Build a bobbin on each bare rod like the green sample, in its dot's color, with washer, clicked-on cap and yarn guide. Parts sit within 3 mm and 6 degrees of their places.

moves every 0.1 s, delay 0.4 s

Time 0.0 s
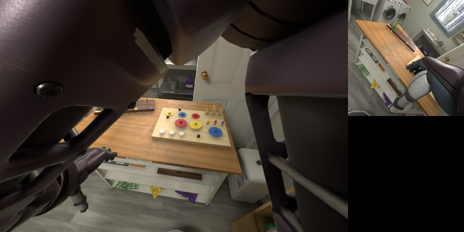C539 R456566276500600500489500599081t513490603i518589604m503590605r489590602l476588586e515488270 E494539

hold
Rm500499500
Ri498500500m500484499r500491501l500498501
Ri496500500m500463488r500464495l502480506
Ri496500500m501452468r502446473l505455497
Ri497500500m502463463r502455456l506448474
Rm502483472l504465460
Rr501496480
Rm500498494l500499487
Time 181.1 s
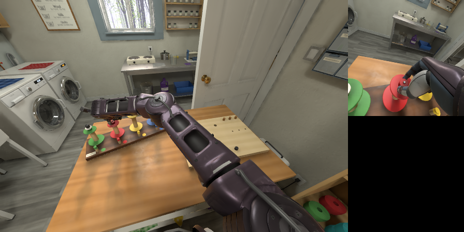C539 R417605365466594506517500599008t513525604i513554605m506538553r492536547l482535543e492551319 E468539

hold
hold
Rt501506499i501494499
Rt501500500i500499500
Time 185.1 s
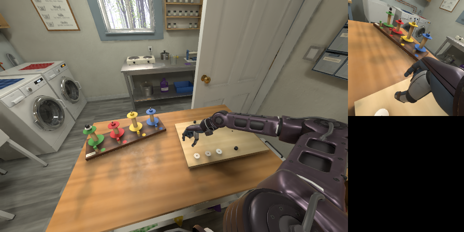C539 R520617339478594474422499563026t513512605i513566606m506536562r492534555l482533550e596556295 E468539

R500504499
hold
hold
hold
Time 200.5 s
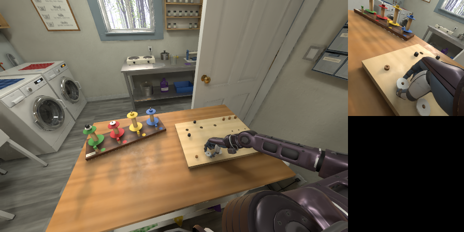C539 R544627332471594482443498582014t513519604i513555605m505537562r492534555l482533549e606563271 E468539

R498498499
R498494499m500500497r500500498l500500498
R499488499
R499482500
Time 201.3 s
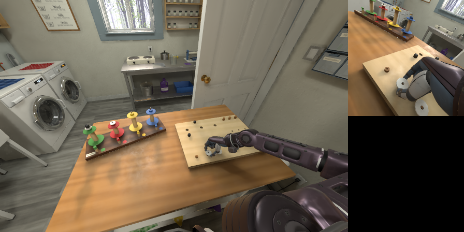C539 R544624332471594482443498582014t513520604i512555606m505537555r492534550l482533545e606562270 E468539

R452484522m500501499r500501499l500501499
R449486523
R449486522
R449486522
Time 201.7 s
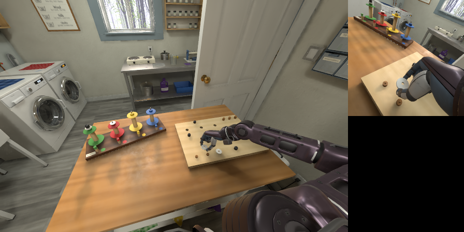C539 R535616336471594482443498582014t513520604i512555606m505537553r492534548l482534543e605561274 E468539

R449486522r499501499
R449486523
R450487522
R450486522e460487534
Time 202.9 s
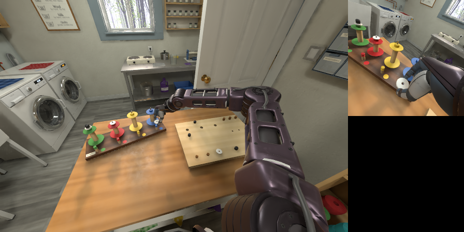C539 R473599364471594482442498582015t513520604i512555606m505538552r491535547l482535542e559546324 E468539

R457490518e451502504
R467493514e460502501
R476497511
R483501508
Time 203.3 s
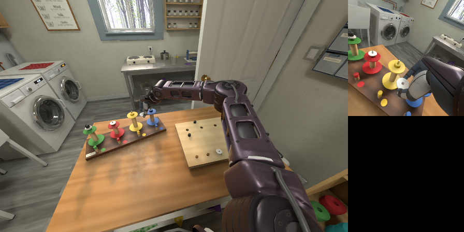C539 R453593373471594482442498582015t513520604i512555606m505538552r491535547l482535542e538545329 E468539

R488504504
R494504501
hold
R501500499
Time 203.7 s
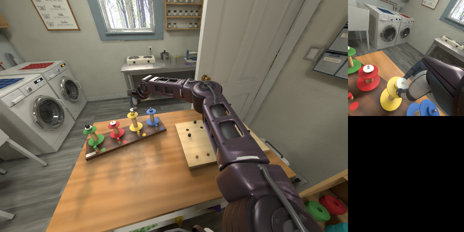C539 R442592379471594482442498582015t513520604i512555606m505538552r491535547l482535542e524546329 E468539

hold
hold
hold
hold
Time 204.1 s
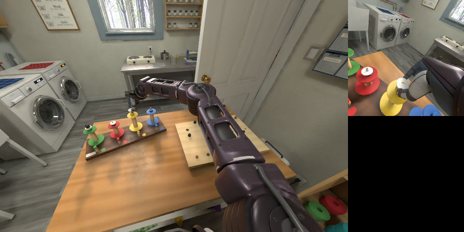C539 R441593379471594482443498582015t513520604i512555606m505538552r491535547l482535542e522547329 E468539

hold
R500499498
R501499497
hold
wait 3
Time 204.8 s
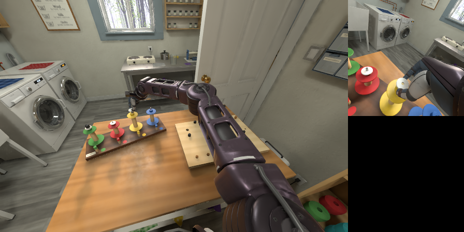C539 R441594379471594482443498582015t513520604i512555606m505538552r491535547l482535542e523547329 E468539

R499500499
R499502498
R499503498
hold
R500502499
R499503499
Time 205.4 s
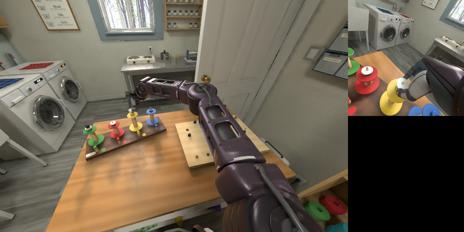C539 R441594379471594482443498582015t513520604i512555606m505538552r491535547l482535542e523547329 E468539

R499505499
R499505498
R500505498
R500505499
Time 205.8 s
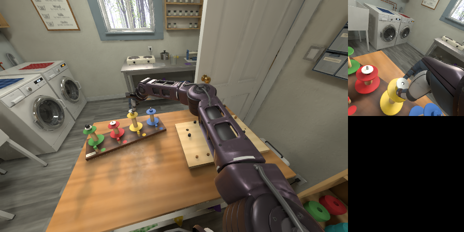C539 R441595379471594482443498582015t513520604i512555606m505538552r491535547l482535542e522548329 E468539

R500503499
hold
hold
Rt500507499i501492498
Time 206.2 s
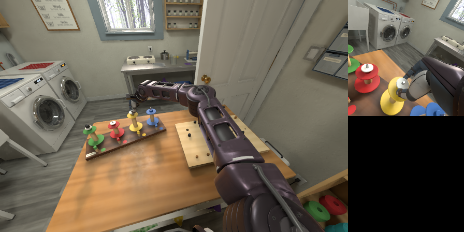C539 R441598379471594482443498582015t513520604i512555606m505538552r491535547l482535542e522549329 E468539

Rt500502500i500497500
Rt500499500i500501500
Rt500497500i500503500
Rt500495500i500505500
Rt500495500i500508500m500499504r500500503l501498502
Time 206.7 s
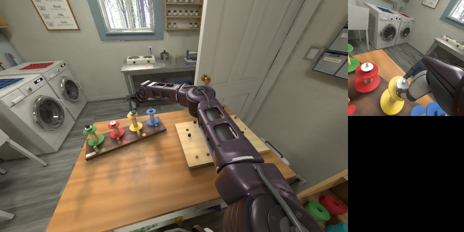C539 R441598379471594482443498582015t513519604i512555606m505538552r491535547l482535542e522550329 E468539

Rt500499500i500505500m500500505r500499503l500498505
Rt500501500m500500505r500499506l500499503
R501498499t500499500i500503499m500500505r500500504l500499505
R507494504499500500500m500500504r500500502
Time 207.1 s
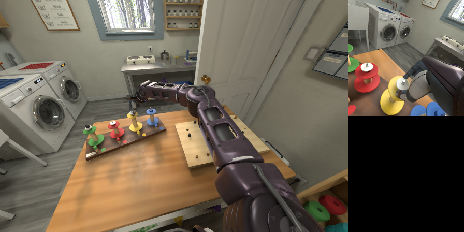C539 R441598379471594482443498582021t512515604i512559606m505538552r491535547l482535542e522550329 E468539

R516490508498499499500t500497500i500503500m500499504r500500502
R530493504
R541499495r500500502l501500501
R549504486
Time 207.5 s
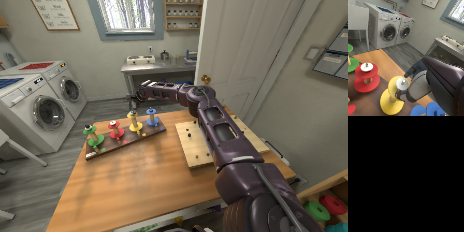C539 R442598379471594482443498582024t512514605i512564605m505537559r491535552l482533547e522550329 E468539

R551508481e557495494
R552511478r500499501
R551511477
R552511477
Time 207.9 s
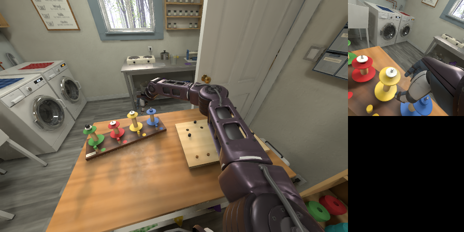C539 R457596379472594481442499582027t512512604i512567606m505536562r491535554l482532550e538549329 E468539

R552512477
R552512477
R552512477
R552512477
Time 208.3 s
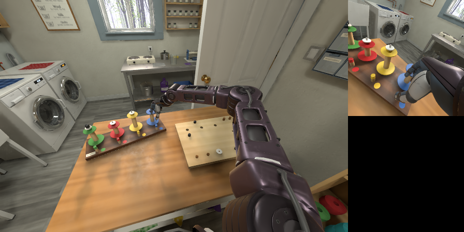C539 R478601371471594481442499582027t512512604i512567606m505536562r491534555l482532550e560549324 E468539

R551512477
R551512478
R551512478
R551511478
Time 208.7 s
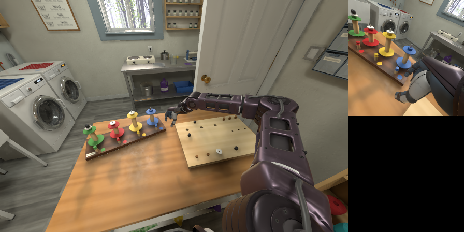C539 R499606362472594481442499582027t512512604i512567606m505536562r491534555l482532550e579553313 E468539

R551511477
R551512478e525507457
R551512478e522508458
R550512479e519510457
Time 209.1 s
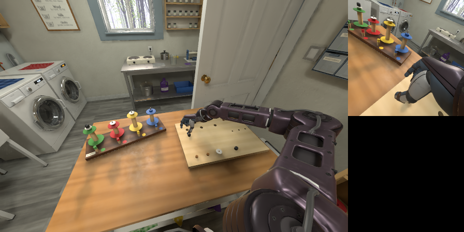C539 R520611353472594481442499582027t512512604i512567606m505536562r491534555l482532550e594556298 E468539

R550512479
R546511480
R541511482
R531511487
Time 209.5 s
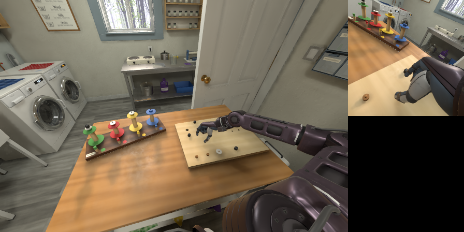C539 R541616345472594480442499582027t512512604i512567606m505536562r491534555l482532550e603559281 E468539

R521511491
R511508496
R503505499
hold
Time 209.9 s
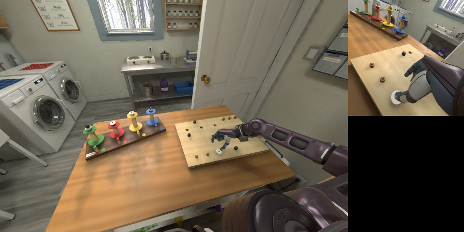C539 R558620337472594480442500581027t512512604i512567606m505536562r491534555l482532550e606562268 E468539

hold
hold
hold
hold
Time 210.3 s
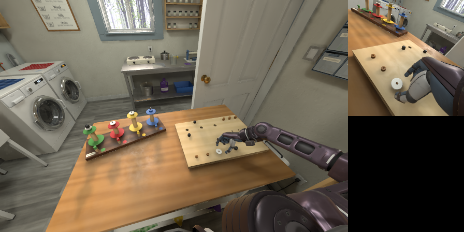C539 R561623336472594480442500581027t512512604i512567606m505536562r491534555l482532550e607563267 E468539

R498500501
hold
R498500501
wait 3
R495505497501501501500
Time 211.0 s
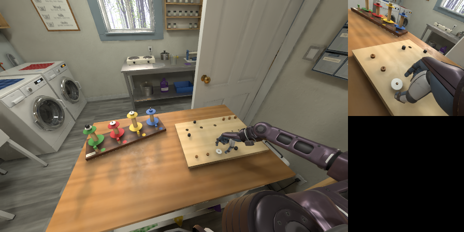C539 R561623337472594480442500581027t512512604i512567606m505536562r491534555l482532550e607562267 E468539

R492510495502501501500
R493511495502501501500
R496507497
hold
R498501500t500505500i500495500
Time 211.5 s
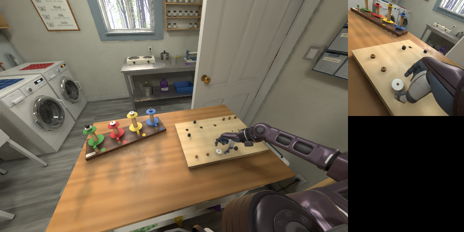C539 R559625336471594481443498582027t512512604i512567606m505536562r491534555l482532550e607563267 E468539

R498500500
R498500499t500505500i500494500
Rt500504500i500493500
Rt500504500i500493500
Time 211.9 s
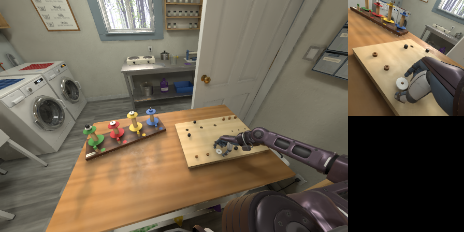C539 R558627335470594482443497582026t512513605i512566606m505536562r491534555l482532550e607563267 E468539

Rt500504500i500493500
Rt500504500i501493500
Ri501495499
Rt500508498i501491497m500500498r500500498l500501499
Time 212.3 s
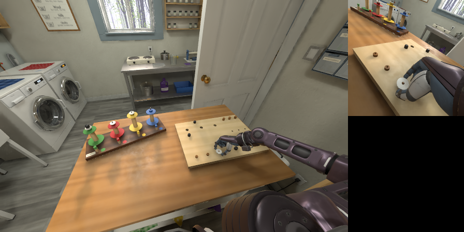C539 R558627335470594482443497582017t513518605i512558606m505536562r491534555l482532550e607563267 E468539

Rt501510498i501490497m500500497l500500498
Rt501512498i501488497r500500497l501500498
Rt501511498m500500497l501500498
Rm500500497r500500498l501500498
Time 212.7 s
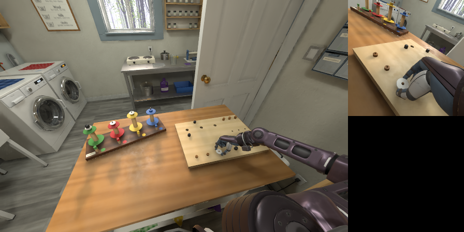C539 R558627335470594482443497582015t512519605i513556606m505536562r491534555l482533550e607563266 E468539

Rr500500498l500500498
R498497500
R498494500m500500497r500500498l500500498
R499488500
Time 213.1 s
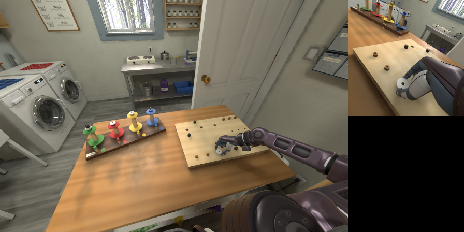C539 R558627335470594482443497582014t513520605i512555606m505537558r492534552l483533547e607563267 E468539

R499483500r500500498l500501498
R493479503
R482479510m500501499r500501498e498496512
R469481518500501500500e495494525
